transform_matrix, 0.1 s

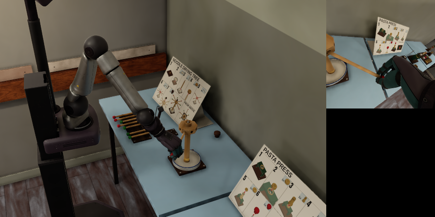R 446 -296 1002, 10 13 -99, 77 -63 0, 7, tips 14 37 125, 20 56 126, 3 61 125, -11 50 118, -28 66 109. Base. Camera 14 -1545 2115, 24 80 -55, 96 -30 0
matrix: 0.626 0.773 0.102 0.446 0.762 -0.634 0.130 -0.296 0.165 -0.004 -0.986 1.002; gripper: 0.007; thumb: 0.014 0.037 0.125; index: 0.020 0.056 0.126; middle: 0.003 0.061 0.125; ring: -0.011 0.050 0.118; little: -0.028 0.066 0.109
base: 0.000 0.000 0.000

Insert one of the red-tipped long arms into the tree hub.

matrix: 0.625 0.774 0.102 0.448 0.763 -0.633 0.132 -0.294 0.167 -0.004 -0.986 1.002; gripper: 0.000; thumb: 0.012 0.042 0.124; index: 0.020 0.048 0.124; middle: 0.005 0.059 0.125; ring: -0.012 0.050 0.118
